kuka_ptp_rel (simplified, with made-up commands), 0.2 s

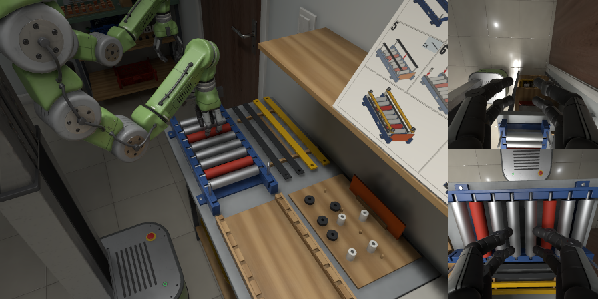R joints -24 3 20 97 105 165 39, 440 -39 131, 1 0 -100, 0 100 0, 32, tips 18 -24 146, 18 23 146, -18 24 146, -18 -24 146. L joints 32 -5 51 69 67 -156 -145, 442 421 170, 0 0 -100, 100 0 0, 33, tips 18 25 147, 18 -25 147, -18 -25 147, -18 25 147. Torso joints 813. Base. Camera 190 -835 799, 25 69 -68, 92 -39 -5

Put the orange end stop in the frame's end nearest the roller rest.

R: PTP_REL {A1 0.34, A2 0.26, A3 -0.32, A4 -0.06, A5 0.43, A6 -0.31, A7 0.02}
R: GRIP(31.8)
L: PTP_REL {A1 -0.33, A2 0.12, A3 -0.04, A4 -0.13, A5 -0.18, A6 0.05, A7 0.23}
L: GRIP(33.1)
SET_base({forward 3.8, left -3.9, turn_left -0.01})
